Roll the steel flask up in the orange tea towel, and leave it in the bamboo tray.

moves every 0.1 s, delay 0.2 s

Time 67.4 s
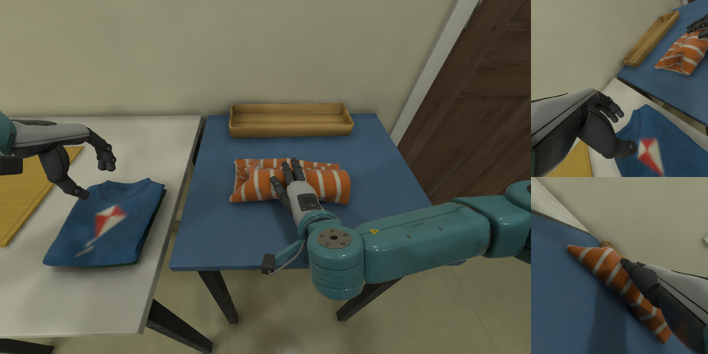C549 R517606316497592540492460591031t556602577i527644596m504653602e593564284 L427574311500600499485499401049t515485624i521421625m504421625e369529239 E501548

R499502475t499501498i500499502
R500502477t499501499i500498503
R500501482i500496505m501499501
R500502488
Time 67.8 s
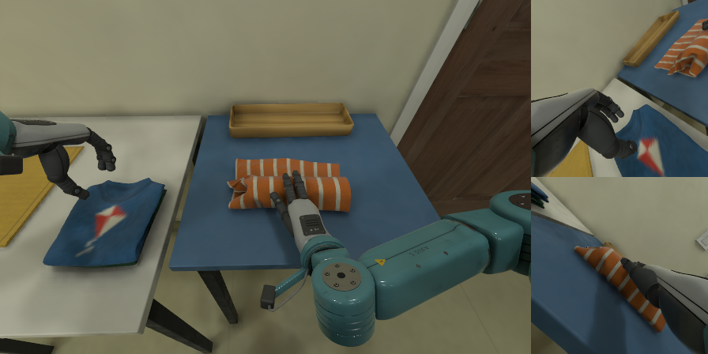C549 R517605306497591541492459591032t555604575i527646593m504654601e591569283 L427574311500600499485499401049t515485624i521421625m504421625e369529239 E501548

R500502494i499496505
hold
Rm500497503
Ri499495505
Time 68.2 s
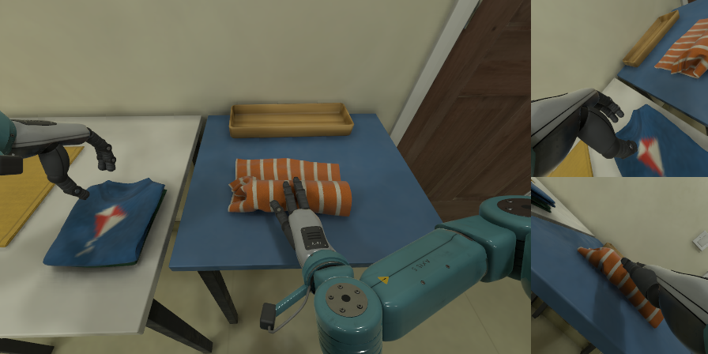C549 R517605301497591541492459591031t556604575i527645595m504655600e589571283 L427574311500600499485499401049t515485624i521421625m504421625e369529239 E501548

Ri499497503
Ri499495505m500497503
Rm500497504
hold
hold
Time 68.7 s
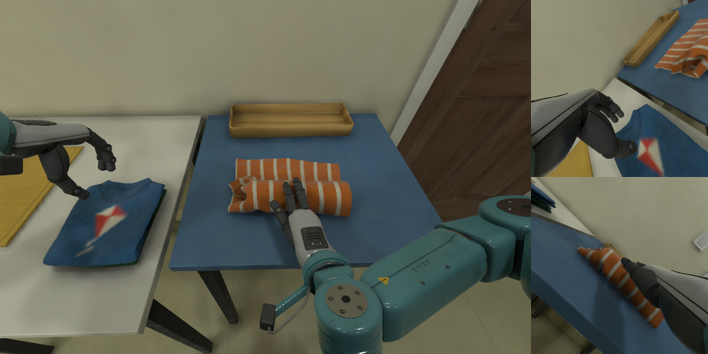C549 R517605301497591541492459591031t556604575i527644595m504654601e589571283 L427574311500600499485499401049t515485624i521421625m504421625e369529239 E501548

hold
Ri499495505
hold
Ri500495506
